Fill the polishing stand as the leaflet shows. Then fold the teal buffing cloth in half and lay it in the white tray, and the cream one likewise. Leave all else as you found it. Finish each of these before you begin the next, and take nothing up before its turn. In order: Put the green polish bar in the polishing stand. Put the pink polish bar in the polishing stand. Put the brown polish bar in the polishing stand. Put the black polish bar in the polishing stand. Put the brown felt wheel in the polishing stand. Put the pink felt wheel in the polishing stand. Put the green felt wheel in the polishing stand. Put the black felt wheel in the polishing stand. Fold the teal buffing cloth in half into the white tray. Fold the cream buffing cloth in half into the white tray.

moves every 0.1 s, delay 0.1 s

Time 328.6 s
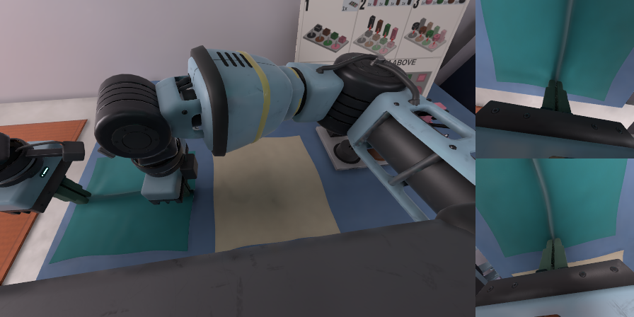C557 R467586290500600500493500600002e542539311 L414586286500600500507500400002e357538235

R499477508e501485501 L499478508e503490507
R499471512500500501500e500480500 L500473511
R499470514 L500470513499500501500
R498466517 L499465518
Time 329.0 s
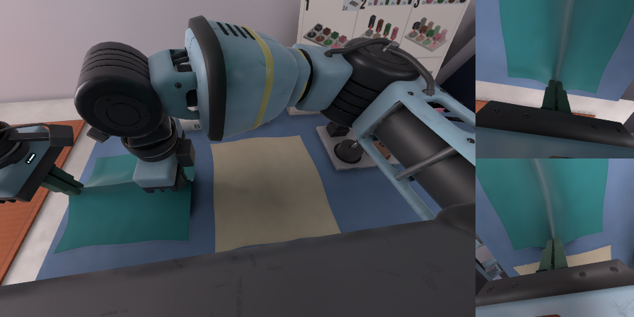C557 R467578293500600500493500600002e542534311 L414578289500600500507500400002e357534237

R498461521e500466497 L499461521
R499458522 L499458522
R501456522e502464493 L500457523e510479521
R503456522e502463492 L503456523e513469517
